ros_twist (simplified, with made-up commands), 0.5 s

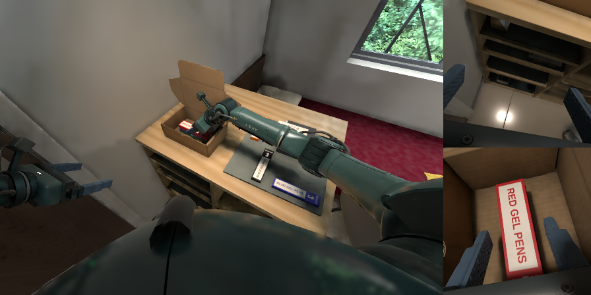R 635 -13 54, 48 52 -71, 74 -67 0, 58. L 409 279 144, 56 -43 -71, -61 -79 0, 110. Base. Head -12 50. Camera 105 -16 541, 63 -13 -77, -21 -98 0

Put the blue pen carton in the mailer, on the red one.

right_twist: {linear: {x: -0.005, y: -0.001, z: 0.042}, angular: {x: 0.00, y: 0.00, z: 0.00}}
right_gripper: {position: 0.060}
left_twist: {linear: {x: 0.000, y: 0.000, z: 0.000}, angular: {x: 0.00, y: 0.00, z: 0.00}}
left_gripper: {position: 0.110}
cmd_vel: {linear: {x: 0.000, y: 0.000}, angular: {z: 0.000}}
head: {pan: 0.00, tilt: 0.00}
